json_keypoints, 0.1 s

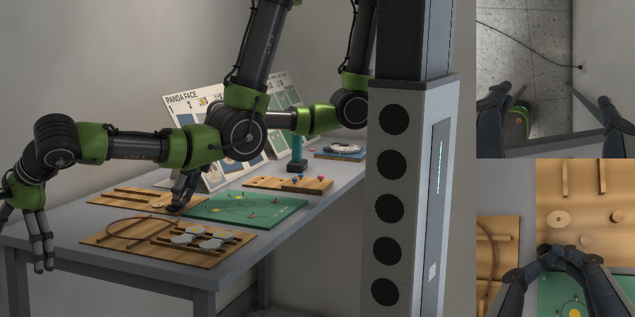R 429 138 29, 33 15 -93, 22 -97 -8, 0, tips 0 -6 144, 12 3 146, -12 4 146. L 391 647 67, 12 12 -99, 99 -1 12, 126, tips 0 75 145, 12 -74 147, -12 -74 147. Base. Camera -563 1332 495, 55 -81 -23, -83 -56 0
{"right": {"points": [389.6, 120.4, 140.9, 426.5, 148.0, 29.7, 431.0, 128.6, 28.2], "thumb": [0.0, -6.0, 144.1], "index": [11.5, 2.9, 145.6], "middle": [-11.5, 3.8, 145.6]}, "left": {"points": [376.6, 632.2, 184.9, 463.4, 645.7, 75.3, 318.4, 647.6, 57.9], "thumb": [0.0, 75.2, 145.4], "index": [11.5, -74.1, 146.5], "middle": [-11.5, -74.1, 146.5]}, "base": [0.0, 0.0, 0.000]}

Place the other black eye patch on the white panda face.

{"right": {"points": [389.5, 120.6, 141.1, 426.5, 148.4, 29.9, 431.0, 128.6, 28.3], "thumb": [0.0, -4.3, 143.3], "index": [11.5, 0.0, 144.5], "middle": [-11.5, 1.5, 144.2]}, "left": {"points": [376.3, 632.2, 184.7, 463.3, 645.8, 75.3, 318.2, 647.7, 57.8]}, "base": [-0.1, -0.2, 0.000]}
